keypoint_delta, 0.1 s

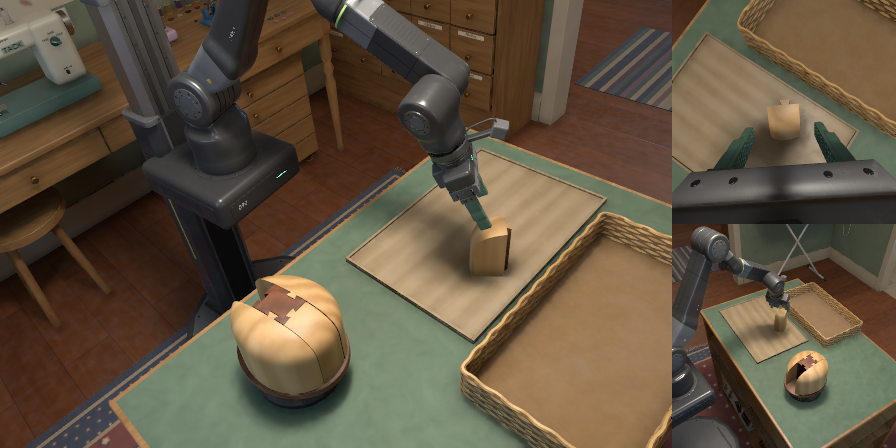R 170 672 741, 40 91 -6, -13 -1 -99, 78. Base. Camera 840, -9 67 73, 99 14 0

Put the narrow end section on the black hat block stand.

R502504499501499501501500501 B500500500
